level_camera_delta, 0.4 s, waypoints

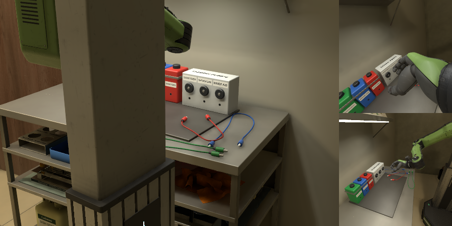R -88 402 1671, 16 62 77, 99 -9 -14, 46, tips 15 16 124, 24 77 125, 7 77 125, -10 40 66. Base. Camera 654, 0 35 94, 100 0 0

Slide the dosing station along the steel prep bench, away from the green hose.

R501499500500500500501t500499500r500500500 B595493408
